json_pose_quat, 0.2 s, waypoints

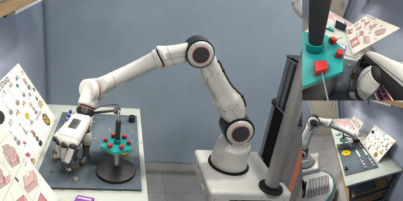R 668 135 14, -5 10 -99, 50 86 6, 9, tips 24 45 155, 25 88 157, 9 62 106, -14 57 94, -30 56 85. Base. Camera 543 1111 721, -11 -91 -40, -99 8 9
{"arm": {"position": [0.668, 0.135, 0.014], "rotation": [0.036, -0.257, -0.965, -0.042], "gripper": 0.009, "thumb": [0.024, 0.045, 0.155], "index": [0.025, 0.088, 0.157], "middle": [0.009, 0.062, 0.106], "ring": [-0.014, 0.057, 0.094], "little": [-0.030, 0.056, 0.085]}, "base": [0.000, 0.000, 0.000]}

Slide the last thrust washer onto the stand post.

{"arm": {"gripper": 0.005, "thumb": [0.024, 0.047, 0.155], "index": [0.025, 0.082, 0.157], "ring": [-0.014, 0.057, 0.093], "little": [-0.030, 0.056, 0.084]}}
